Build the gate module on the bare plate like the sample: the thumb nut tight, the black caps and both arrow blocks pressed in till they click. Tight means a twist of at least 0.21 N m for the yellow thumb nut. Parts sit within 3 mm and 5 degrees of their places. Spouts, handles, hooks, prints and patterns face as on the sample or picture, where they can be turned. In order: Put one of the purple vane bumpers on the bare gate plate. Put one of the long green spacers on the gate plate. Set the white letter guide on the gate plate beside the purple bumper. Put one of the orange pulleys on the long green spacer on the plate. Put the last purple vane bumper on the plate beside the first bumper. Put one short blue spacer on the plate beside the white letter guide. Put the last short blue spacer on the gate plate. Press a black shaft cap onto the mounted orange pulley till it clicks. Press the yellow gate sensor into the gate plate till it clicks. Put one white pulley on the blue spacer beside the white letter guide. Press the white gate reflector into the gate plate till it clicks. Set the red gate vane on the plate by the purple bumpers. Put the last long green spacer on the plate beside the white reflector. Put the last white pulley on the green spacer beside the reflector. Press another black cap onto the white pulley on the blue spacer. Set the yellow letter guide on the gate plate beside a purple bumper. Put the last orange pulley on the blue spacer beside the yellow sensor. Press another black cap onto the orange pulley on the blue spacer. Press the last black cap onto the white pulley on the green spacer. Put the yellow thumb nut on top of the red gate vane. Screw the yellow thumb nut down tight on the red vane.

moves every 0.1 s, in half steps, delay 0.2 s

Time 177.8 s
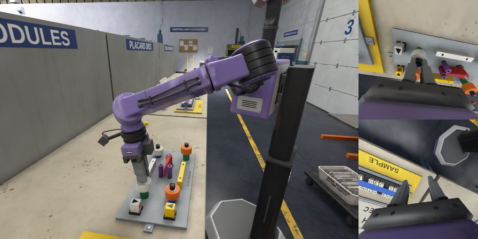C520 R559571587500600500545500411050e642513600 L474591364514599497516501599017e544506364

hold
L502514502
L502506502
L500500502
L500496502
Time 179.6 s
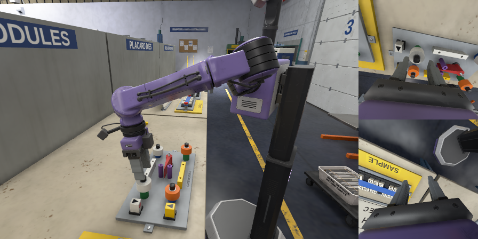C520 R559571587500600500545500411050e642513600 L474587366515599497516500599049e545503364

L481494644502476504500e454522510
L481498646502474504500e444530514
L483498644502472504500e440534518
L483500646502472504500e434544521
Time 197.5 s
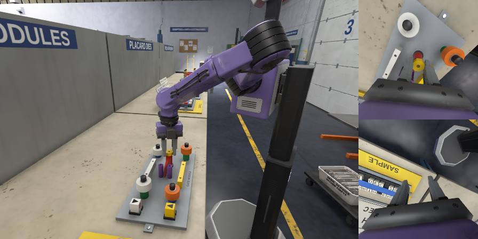C520 R559571587500600500545500411050e642513600 L492595406500600500599500512029e551495366

L500496500502622500500e502488506
L500496500502622502500
L500496500500614502500e500488506
L500496500502578500500
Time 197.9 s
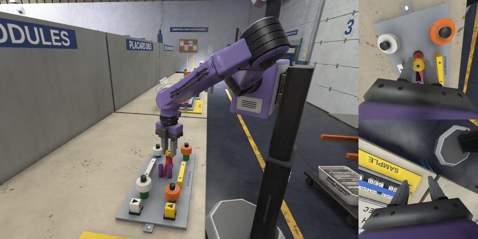C520 R559571587500600500545500411050e642513600 L492595406500600500578500438029e550493367

L500496500502538500500
hold
hold
hold
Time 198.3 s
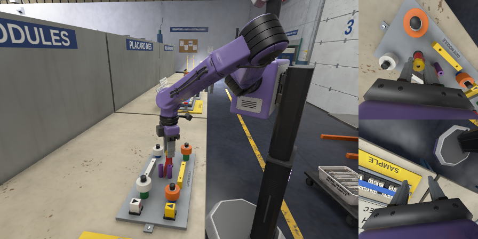C520 R559571587500600500545500411050e642513600 L492595406500600500535500406029e550492368

L500496500502498500512
hold
hold
L502500500500500500500
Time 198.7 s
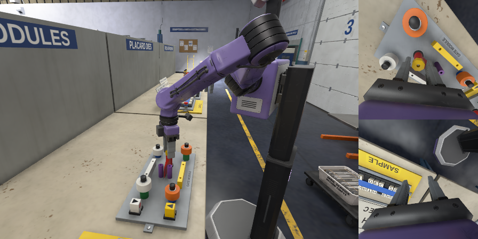C520 R559571587500600500545500411050e642513600 L492595406500600500535500406041e550492368

L500500500500478500500
L500500502500436500500e502502498
L500500502500398500500
L502500500500382500500e504506496
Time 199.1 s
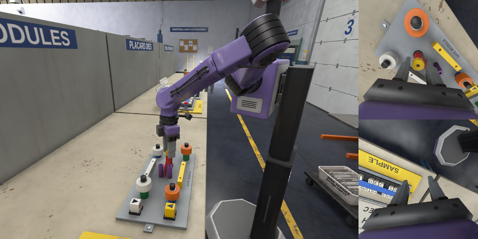C520 R559571587500600500545500411050e642513600 L492594406500600500542500409041e550492368

L502500500500378500500
L502500500500378500500e504506496
L500500500500378500500
L500500500500378500500e502508496
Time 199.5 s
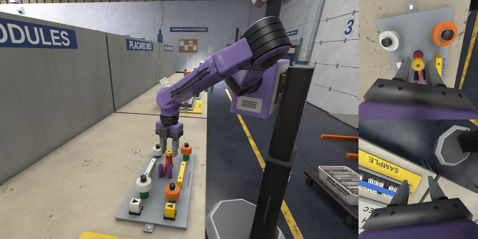C520 R559571587500600500545500411050e642513600 L492594406500600500593500463041e551494367

L500500500502378500500
L500500500502378500500e504508496
L500498500500378500500
L500500498500378498500e502508496
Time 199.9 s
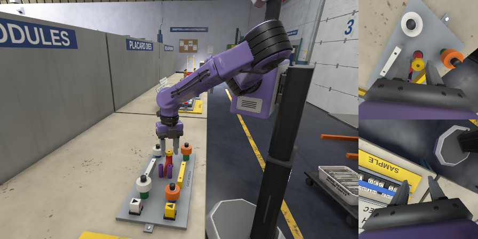C520 R559571587500600500545500411050e642513600 L492594406500600500592500539041e551495366

L500500500500378500500
L500500500500378500500e504510494
L500498500500380500500
L500498500500380500500e504512494
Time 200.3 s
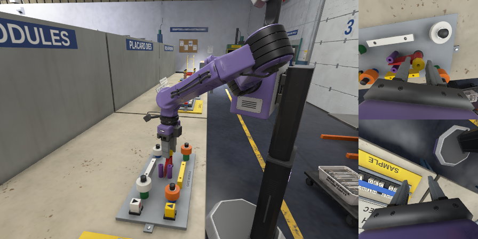C520 R559571587500600500545500411050e642513600 L492594406500600500537500593041e552497365

L500500500500378500500
L500500500500378500500e502512496
L500500500500378498500
L500500500500378498500e502512494
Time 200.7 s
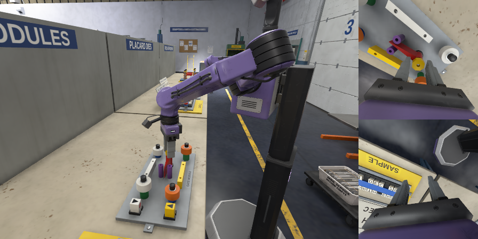C520 R559571587500600500545500411050e642513600 L492594406500600500470500596041e553500364

L500500500500378500500
L500500500500378500500e506514494
L502500500500378500500
L502500500500378500500e504514496
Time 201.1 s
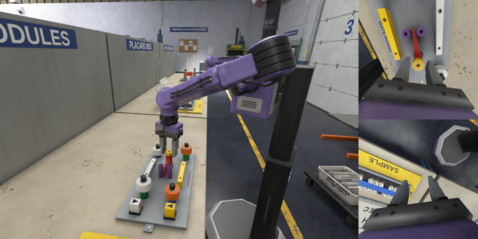C520 R559571587500600500545500411050e642513600 L492594406500600500407500537041e554503363

L500500500500380500500
L500500500500380500500
L500500500502378500500e504520496
L500500500500378500500
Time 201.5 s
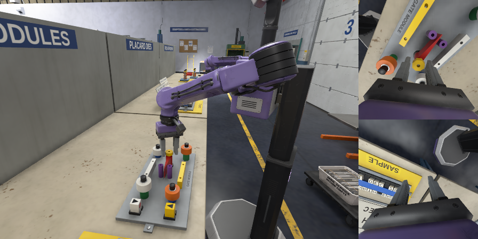C520 R559571587500600500545500411050e642513600 L492594406500600500408500461041e555506362

L500500500500402498500
L500498502500444500500
hold
L500500500
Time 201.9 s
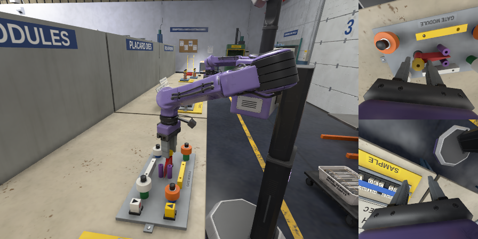C520 R559571587500600500545500411050e642513600 L492594406500600500455500411041e556510360

L500500498500500500460
hold
hold
hold
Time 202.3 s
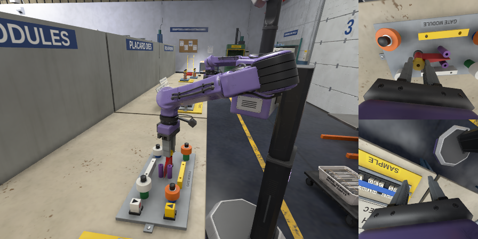C520 R559571587500600500545500411050e642513600 L492594406500600500458500409029e556510360

L500500500
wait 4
L500502500
hold
hold
L500502500500544500500e496488504
L500502500500588500500
L500502500500618500500
L500502500500622500500e492478506
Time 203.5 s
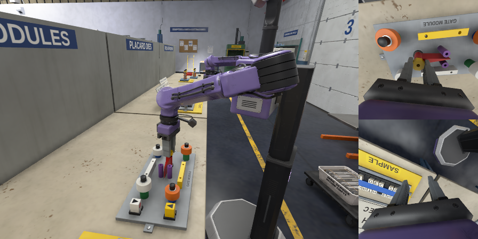C520 R559571587500600500545500411050e642513600 L492594406500600500452500412029e556510360

L500502500500622500500
L500502500500622500500
L500502500500622500500e492480508
L500502500500622500500
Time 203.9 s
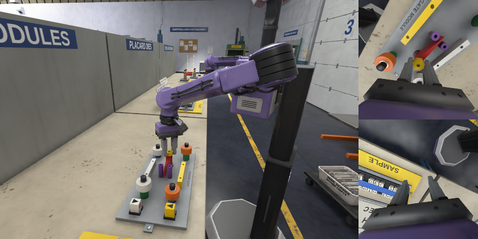C520 R559571587500600500545500411050e642513600 L492594406500600500405500469029e555506361

L500502500500622502500
L500502500500622502500e496484506
L500502500500622502500
L500502500500622502500
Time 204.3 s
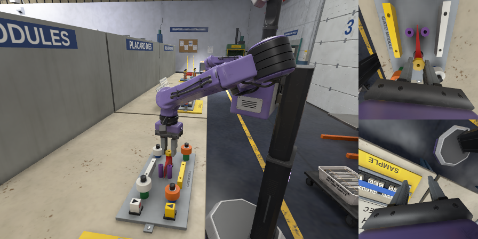C520 R559571587500600500545500411050e642513600 L492594406500600500411500546029e554503363

L500502500500622502500e496484508
L500502500500622502500
L500502500500622502500
L500502500500622502500e498486506
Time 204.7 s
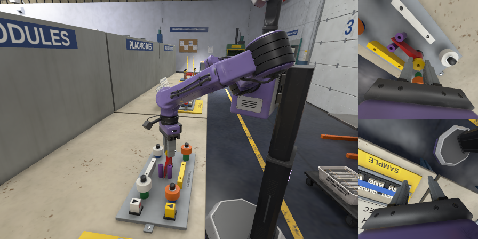C520 R559571587500600500545500411050e642513600 L492594406500600500469500595029e553500364

L500502500500622502500
L500502500500622502500e496484508
L500502500500622502500
L500502500500622502500e496486508
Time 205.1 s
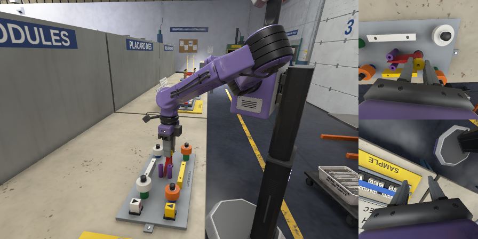C520 R559571587500600500545500411050e642513600 L492594406500600500546500589029e552497365

L500502500500622502500
L500502500500622502500
L500500500502622500500e498490506
L500500500502622500500
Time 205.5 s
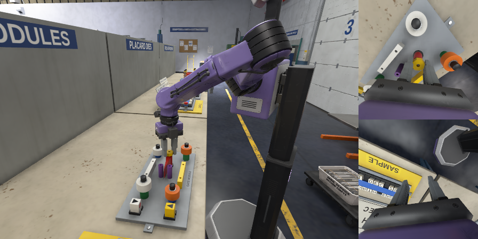C520 R559571587500600500545500411050e642513600 L492594406500600500595500531029e551495366

L500500500502622502500e498488506
L500500500502622502500
L500500500502622500500e496490506
L500500500502614500500
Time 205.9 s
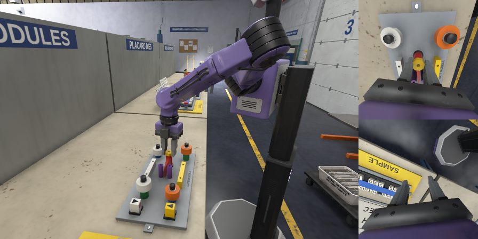C520 R559571587500600500545500411050e642513600 L492594406500600500589500454029e550494367

L500500500502578500500
hold
L500500500502510500500
hold
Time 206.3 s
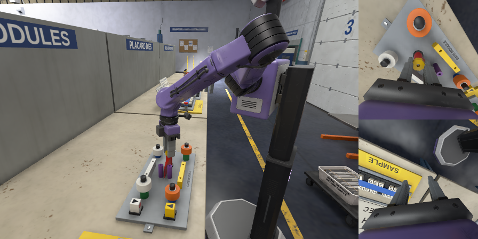C520 R559571587500600500545500411050e642513600 L492595406500600500543500410029e550492368

hold
L500500500502500500512
hold
hold
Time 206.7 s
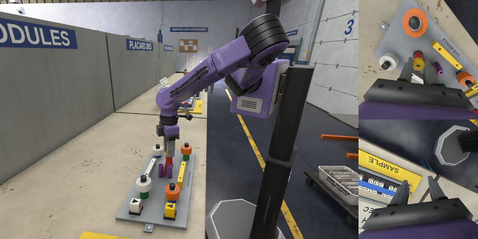C520 R559571587500600500545500411050e642513600 L492595406500600500534500406029e550492368

hold
L500500502500492500500
L500500502500456500500e500498500
L500500500500414500500
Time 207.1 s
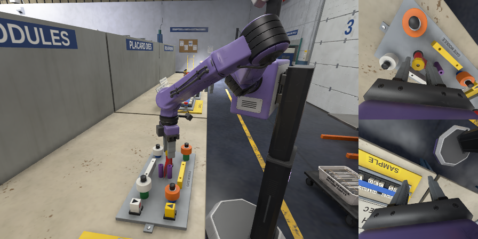C520 R559571587500600500545500411050e642513600 L492595406500600500534500406041e550492368

L502500500500388500500e504504496
L500500500500380500500
L500500500500378500500e504506496
L500500500500378500500
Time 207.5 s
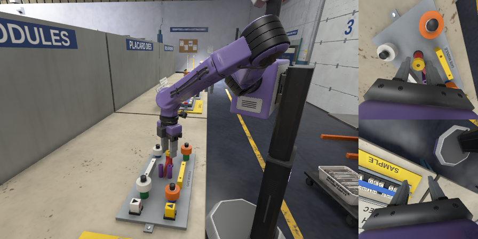C520 R559571587500600500545500411050e642513600 L492595406500600500571500430041e550493367

L500500500500378500500e504506496
L500500500500378500500
L500500500500378500500e504506494
L500500500500378500500
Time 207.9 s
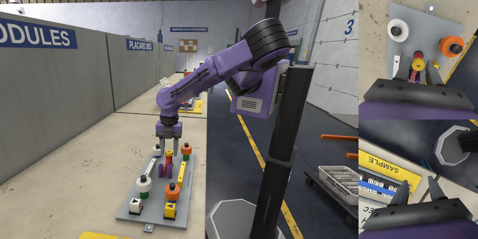C520 R559571587500600500545500411050e642513600 L492595406500600500600500501041e551495366

L500500500500378500500e502508496
L500500500500378500500
L502500500500378500500
L500500500500378500500e506512492
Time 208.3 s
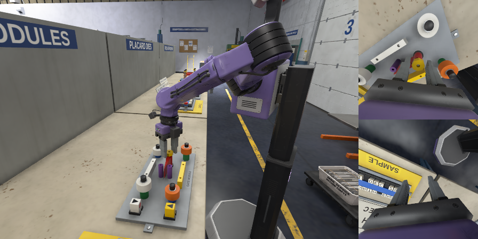C520 R559571587500600500545500411050e642513600 L492595406500600500570500571041e551497365

L500500500500380500500
L500500500500380500500e502508496
L500500500500378500500
L500498500500378500500e506512494
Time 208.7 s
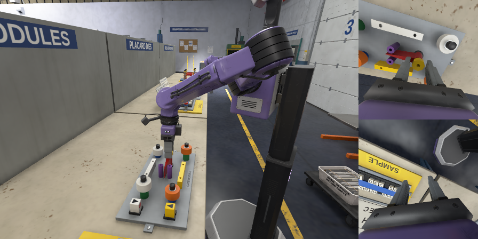C520 R559571587500600500545500411050e642513600 L492595406500600500499500600041e552499364

L500500500500378500500
L502500500500378500500e506512494
L502500500500378500500
L500500500500378500500e504514494
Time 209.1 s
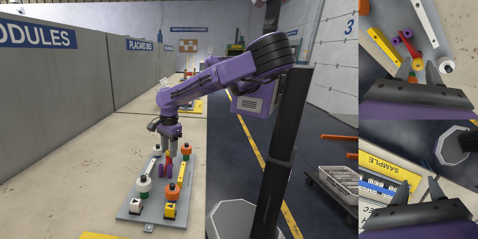C520 R559571587500600500545500411050e642513600 L492595406500600500429500570041e553502363

L500500500502378500500
L500500500500378500500e506514494
L500500500500378500500
L500500500500380498500e504518494
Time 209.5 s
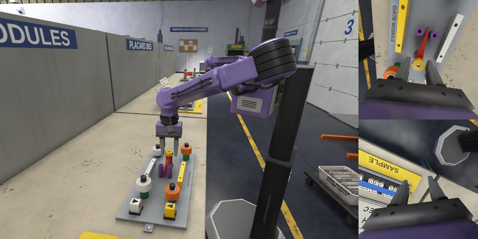C520 R559571587500600500545500411050e642513600 L492595406500600500400500499041e554505362

L498500500502380500500
L500500500502386500500e506516496
L500500500500422500500
L502498500500462498500
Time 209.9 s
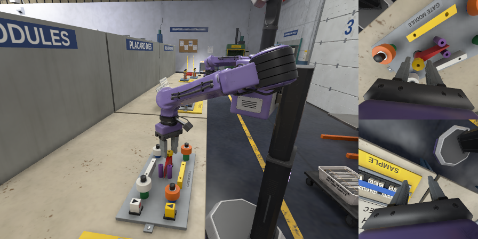C520 R559571587500600500545500411050e642513600 L492595406500600500423500436041e556508361

hold
L500500500500500500460
hold
hold
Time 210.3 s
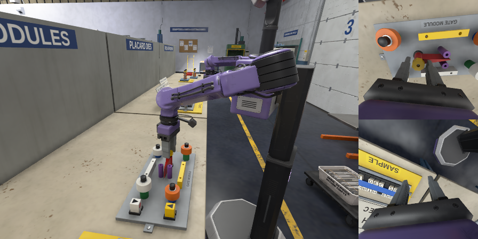C520 R559571587500600500545500411050e642513600 L492594406500600500459501409041e556510360

hold
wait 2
L500500500500542500500
L500500500500586500500
L500500500500616500500e492480506
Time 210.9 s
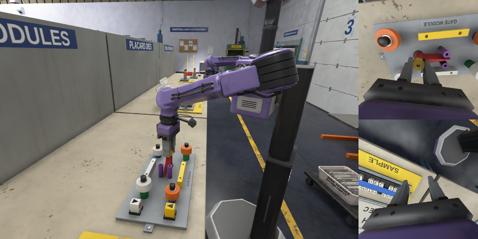C520 R559571587500600500545500411050e642513600 L492595406500600500458500409029e556510361

L500500500500622502500
L500500500500622502500
L500500500500622502500e494480508
L500500500500622502500
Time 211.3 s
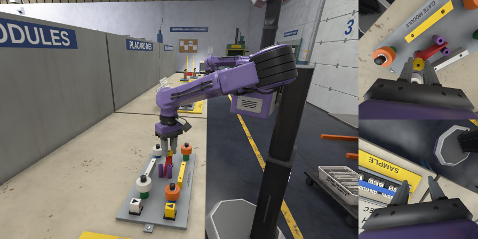C520 R559571587500600500545500411050e642513600 L492595406501600500413501451029e555507361

L500500500500622502500
L500500500500622502500e498482506
L500500500500622502500
L500500500500622502500
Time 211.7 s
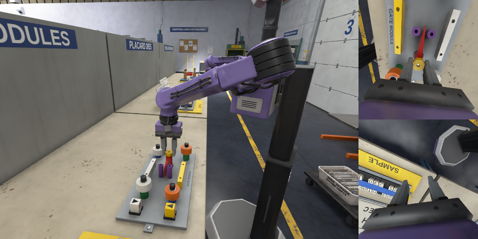C520 R559571587500600500545500411050e642513600 L492595406501600500404501527029e554504362

L500500500502622502500e498484506
L500500500502622502500
L500500500502622502500
L500500500502622502500e502486506
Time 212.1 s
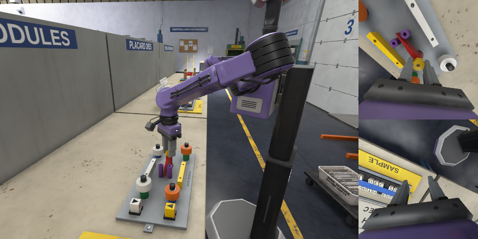C520 R559571587500600500545500411050e642513600 L492595406501600499452501587029e553501363

L500500500502622500500
L500500500502622500500e498484508
L500500500502622500500
L500500500502622500500e498486506
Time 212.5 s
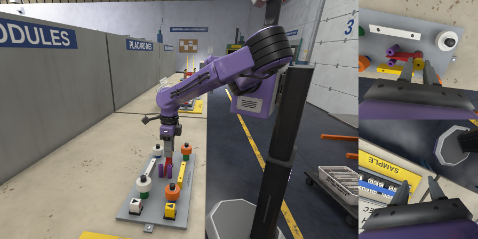C520 R559571587500600500545500411050e642513600 L492595406500600499528501596029e552498365

L500500500500622500500
L500500500500622500500e496488506
L500500500500622500500
L500500500500622500500e496488506
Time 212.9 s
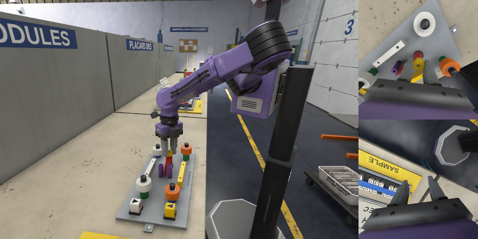C520 R559571587500600500545500411050e642513600 L492595406500600499588500548029e551496366

L500500500500622500500
L500500500500622500500e496488506
L500500500500622500500
L500500500500622500500e498490504
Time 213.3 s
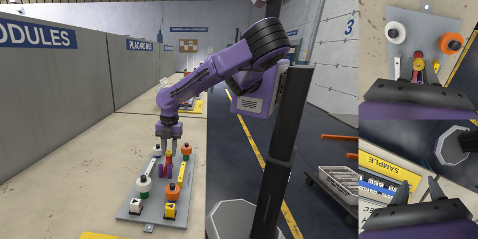C520 R559571587500600500545500411050e642513600 L492595406500600500596500472029e551494367

L500498500500614500500
L500498500500578500500
hold
hold
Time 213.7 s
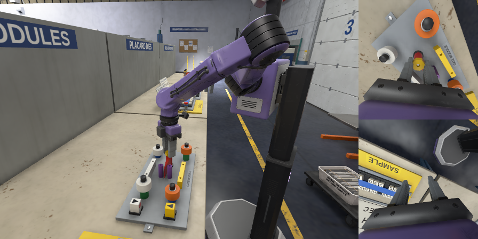C520 R559571587500600500545500411050e642513600 L492595406500600500549500413029e550493368

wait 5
L500496500
hold
hold
L500496500500500500512
hold
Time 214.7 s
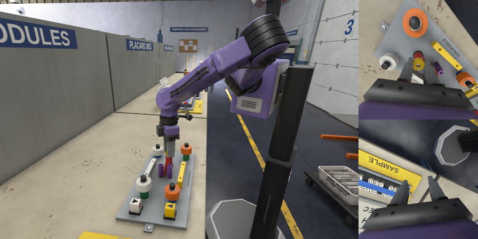C520 R559571587500600500545500411050e642513600 L492595406500600500535500406029e550493367

hold
hold
L502502500500478500500e500496502
L502502500500436500500
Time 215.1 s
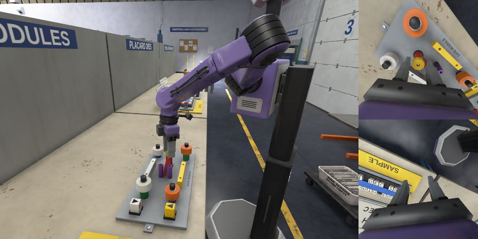C520 R559571587500600500545500411050e642513600 L492594406500600500535500406041e550492368

L500500500500400500500e502502498
L500500500500382500500
L500500500500378500500e504506496
L500500500502378500500
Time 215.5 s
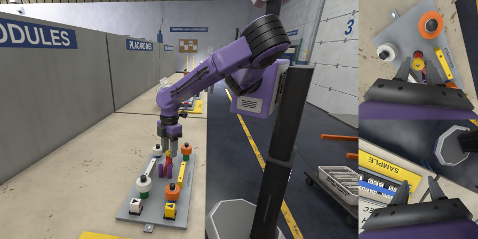C520 R559571587500600500545500411050e642513600 L492594406500600500571500430041e550493367

L500500500502378500500e504506496
L500498500500378500500
L500500500500378500500
L500500500500378500500e502510496
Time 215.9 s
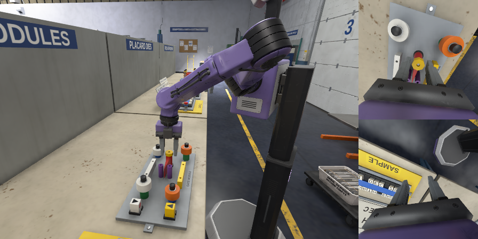C520 R559571587500600500545500411050e642513600 L492594406500600500600500491041e551494366

L500500500500378500500
L502500500500378498500e502508496
L500500500500378500500
L500500500500378500500e504510494
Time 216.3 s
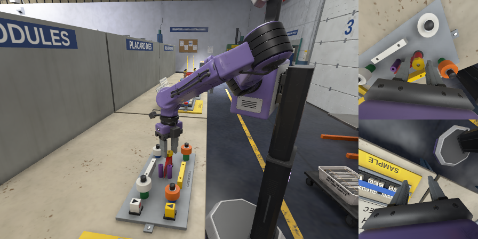C520 R559571587500600500545500411050e642513600 L492594406500600500570500571041e552496366

L500500500500378500500
L500500500500378500500e504510494
L500500500500380500500
L500498500500380500500e504512496
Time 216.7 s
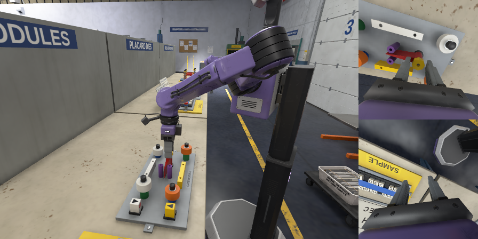C520 R559571587500600500545500411050e642513600 L492594406500600500499500600041e552498364

L500498500500378500500
L500500500500378500500e504512494
L502500502500378500500
L500500500500378500500e504514494
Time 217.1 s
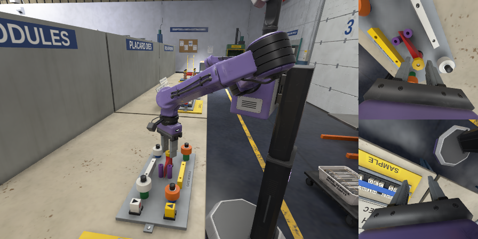C520 R559571587500600500545500411050e642514600 L492594406500600500429500570041e553501363

L500500500500378500500
L500500500502378498500e504514496
L500500500502378500500
L500500500500378500500
